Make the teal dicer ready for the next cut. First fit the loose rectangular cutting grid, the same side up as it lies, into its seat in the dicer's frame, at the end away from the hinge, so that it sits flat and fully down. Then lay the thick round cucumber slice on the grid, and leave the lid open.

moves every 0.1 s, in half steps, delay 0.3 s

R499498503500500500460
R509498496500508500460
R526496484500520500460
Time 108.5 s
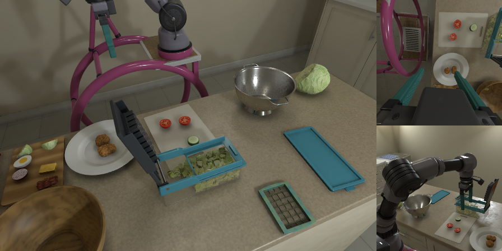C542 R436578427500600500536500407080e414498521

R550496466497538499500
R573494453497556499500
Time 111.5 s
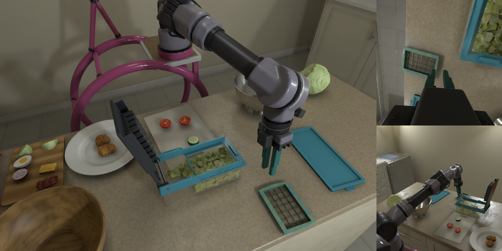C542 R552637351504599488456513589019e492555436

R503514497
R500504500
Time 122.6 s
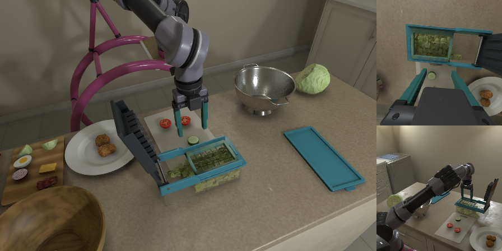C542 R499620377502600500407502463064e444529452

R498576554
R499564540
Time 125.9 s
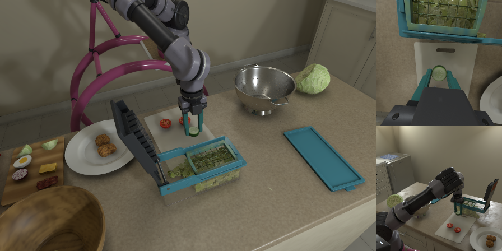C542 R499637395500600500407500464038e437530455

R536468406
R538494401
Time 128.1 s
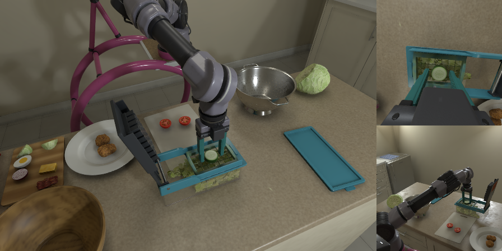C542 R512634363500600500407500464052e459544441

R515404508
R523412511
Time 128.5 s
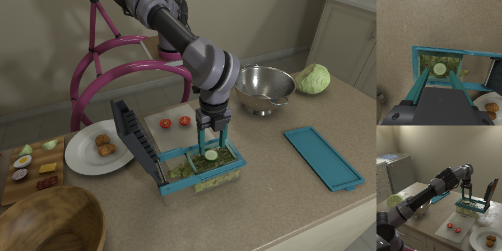C542 R513624364500600500407500464052e460538443

R509472505
R503488503
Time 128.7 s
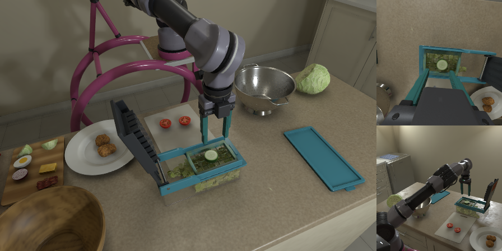C542 R515614365500600500407500464052e462534445

hold
hold
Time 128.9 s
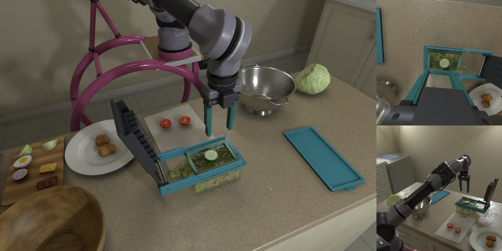C542 R517609365500600500407500464052e463531446

hold
hold
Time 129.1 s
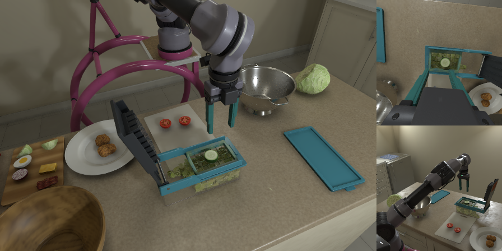C542 R518608365500600500407500464052e464531446

hold
hold
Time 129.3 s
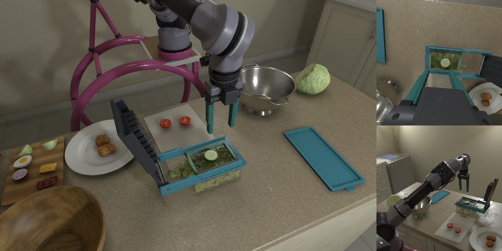C542 R518608365500600500407500464052e464531446

hold
hold
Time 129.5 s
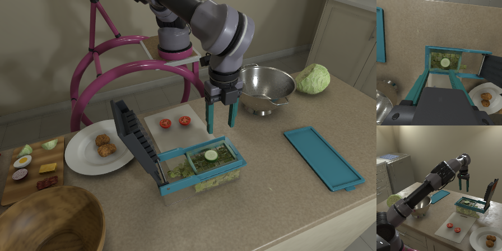C542 R518608365500600500407500464052e464531446

hold
hold
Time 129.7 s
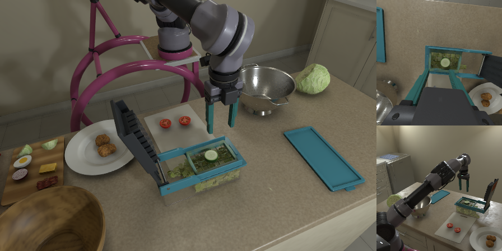C542 R518608365500600500407500464052e464531446

hold
hold
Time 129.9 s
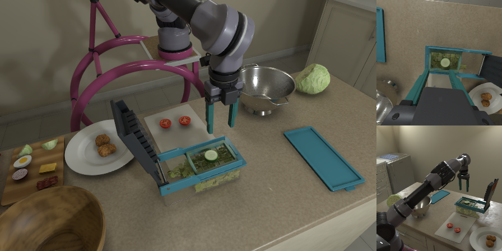C542 R518608365500600500407500464052e464531446

done
